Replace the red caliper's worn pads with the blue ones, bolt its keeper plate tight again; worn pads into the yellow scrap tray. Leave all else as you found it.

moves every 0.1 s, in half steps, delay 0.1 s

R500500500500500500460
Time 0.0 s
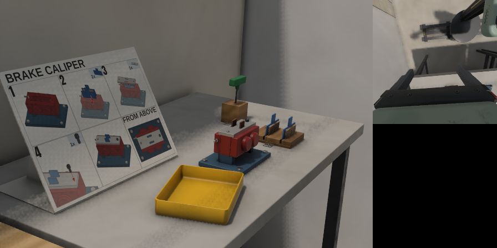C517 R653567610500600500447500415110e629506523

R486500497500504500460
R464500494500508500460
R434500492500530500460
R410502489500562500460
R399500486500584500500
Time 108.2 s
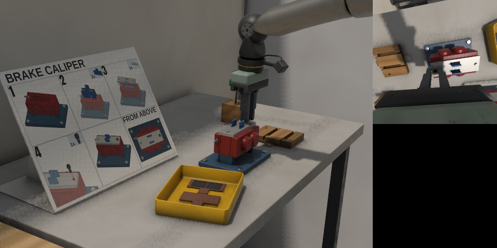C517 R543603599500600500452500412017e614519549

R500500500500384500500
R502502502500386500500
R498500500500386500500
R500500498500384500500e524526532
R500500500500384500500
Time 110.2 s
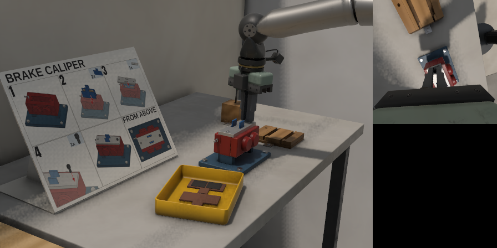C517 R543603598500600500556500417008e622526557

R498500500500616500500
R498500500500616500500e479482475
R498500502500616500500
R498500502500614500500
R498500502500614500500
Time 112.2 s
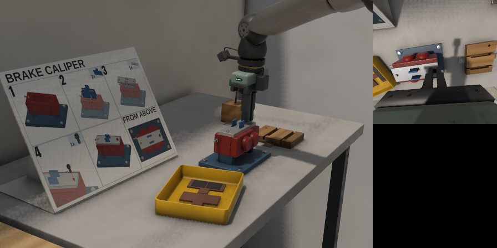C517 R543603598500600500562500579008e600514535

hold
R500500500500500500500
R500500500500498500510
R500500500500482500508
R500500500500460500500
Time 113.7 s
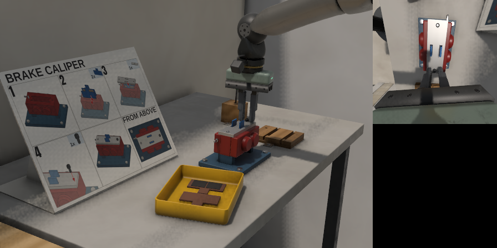C517 R543603599500600500401500517016e608517542

R498502500500384500500e522510523
R500502500500384500500
R502500500500384500500
R498500500500384500500
R500500500500386500500e523516527
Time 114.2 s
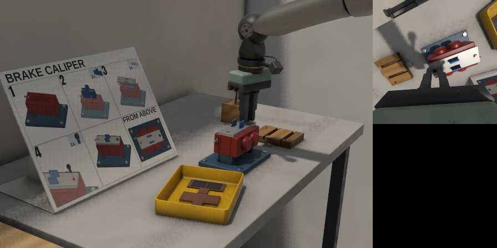C517 R543603598500600500434500425016e613519547

R500500500500384500500
R500500500500384500500
R500500500500384500500e522522531
R502500500500384500500
R500500500500386500500
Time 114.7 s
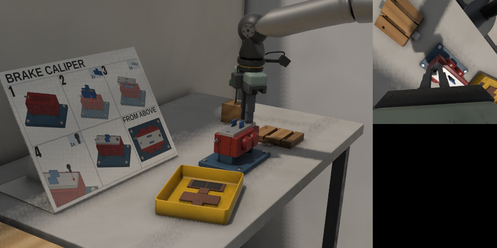C517 R543603599500600500549500413016e621525556

R498500498500386500500e521528533
R500500500500384500500
R502500502500384500500
R500500500500384500500e517536532
R500502500500384500500
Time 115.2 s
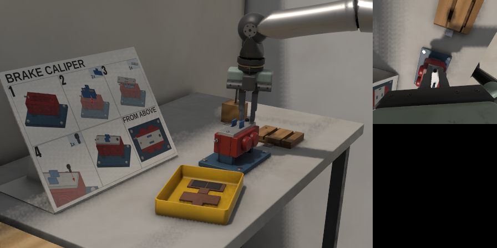C517 R543603598500600500600500494016e625531563

R500502500500396500484
R500500500500452500500
R500500500500516500500
R500500500500570500500e493482486
R500500500500604500500
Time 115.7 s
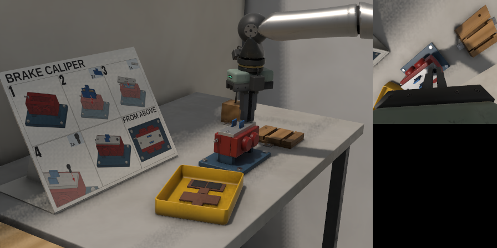C517 R543603598500600500597500525009e627535567

R500500500500614500500
R498500500500616500500
R498500500500616500500e480472471
R498500500500614500500
R498500500500614500500
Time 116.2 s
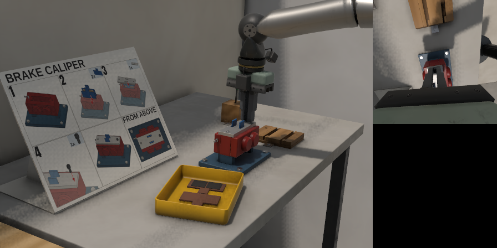C517 R543603598500600500573500432009e623528560

R498500500500616498500
R498500500500616500500e477480474
R498500500500616500500
R498500502500616500500
R498500502500616500500
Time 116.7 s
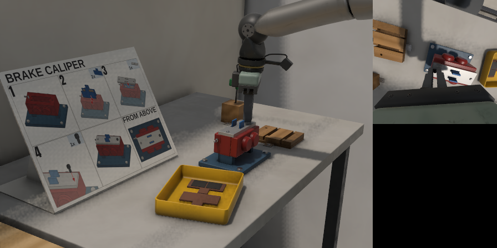C517 R543603598500600500470500405009e617521551

R498500502500614500500e480488479
R498500502500614500500
R498500502502616500500
R498500502502616500500e482492480
R500500502500616500500
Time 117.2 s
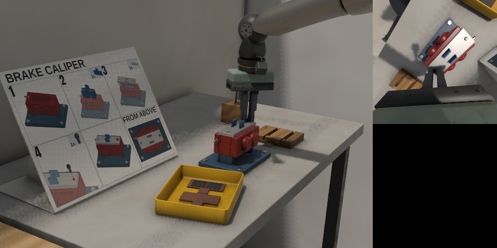C517 R543603598500600500400500496009e609517543

R500500502500616500500
R500500502500616500500
R500500502500616500500
R500500502500616498500e484496488
R500500502500614498500
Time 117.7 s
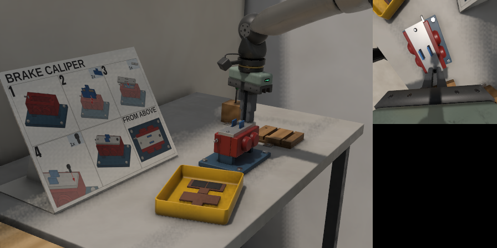C517 R543603598500600500444500583009e605515539

R500500502500616500500
R500500500500616500500
R500500500500616498500e487498487
R500500500500606498500
R500500500500566500500
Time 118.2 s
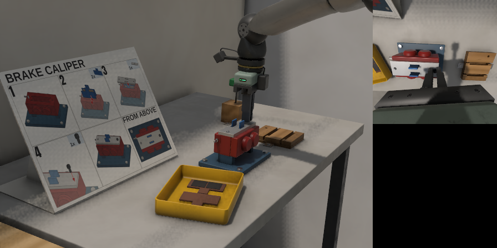C517 R543603598500600499549500587009e600515535

R500500500502522500500
hold
hold
R500500500500482500510
R500500500500460500508
